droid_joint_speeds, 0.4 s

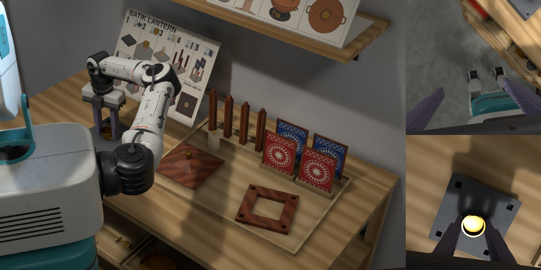R joints 97 26 -114 61 -74 75 -111, 595 -227 865, 0 0 -100, -61 -79 0, 46. L joints 150 32 -100 106 -35 99 -107, 285 112 1211, 0 0 -100, 0 -100 0, 128. Torso joints 347. Base. Camera -885 -145 1991, 76 -21 -61, -25 -97 1

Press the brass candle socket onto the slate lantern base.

[-0.01, -0.01, 0.00, -0.02, 0.01, 0.00, -0.02, 0.55, -0.01, -0.01, 0.00, -0.01, -0.01, 0.00, -0.01, 0.00, 0.000, 0.000, 0.000, 0.000]
